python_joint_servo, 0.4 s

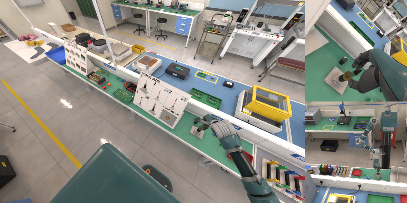R joints 27 36 -48 107 20 -69 42, 524 -85 131, 0 1 -100, 98 17 0, 30, tips 15 24 124, 24 69 125, 6 69 126, -10 40 66, -21 39 60. Torso joints 893. Base. Camera 114 37 756, 49 34 -80, 56 -83 0
arm.servo_j([0.473, 0.620, -0.838, 1.872, 0.346, -1.204, 0.738])
arm.gripper.move(0.030)
arm.move_thumb(0.015, 0.024, 0.124)
arm.move_index(0.024, 0.069, 0.125)
arm.move_middle(0.006, 0.069, 0.126)
arm.move_ring(-0.010, 0.040, 0.066)
arm.move_little(-0.021, 0.039, 0.060)
torso.move(0.893)
base.move(0.000, 0.000, 0.000)

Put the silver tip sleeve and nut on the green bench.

arm.servo_j([0.474, 0.620, -0.838, 1.872, 0.347, -1.203, 0.737])
arm.gripper.move(0.013)
arm.move_thumb(0.015, 0.032, 0.124)
arm.move_index(0.024, 0.059, 0.126)
arm.move_middle(0.006, 0.059, 0.126)
arm.move_ring(-0.010, 0.041, 0.065)
